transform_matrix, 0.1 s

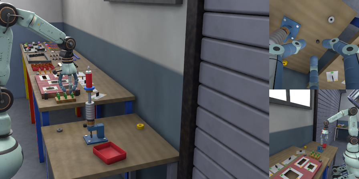R 342 45 273, 0 0 -100, 26 97 0, 38, tips 0 -27 147, 24 13 147, -24 13 147. Base. Camera -319 -1431 753, 57 77 -29, 80 -60 0
matrix: -0.966 0.260 0.001 0.342 0.260 0.966 0.001 0.045 -0.001 0.001 -1.000 0.273; gripper: 0.038; thumb: 0.000 -0.027 0.147; index: 0.024 0.013 0.147; middle: -0.024 0.013 0.147
base: 0.000 0.000 0.000

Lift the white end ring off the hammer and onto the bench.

matrix: -0.930 0.368 0.001 0.354 0.368 0.930 0.001 0.020 -0.001 0.001 -1.000 0.318; gripper: 0.039
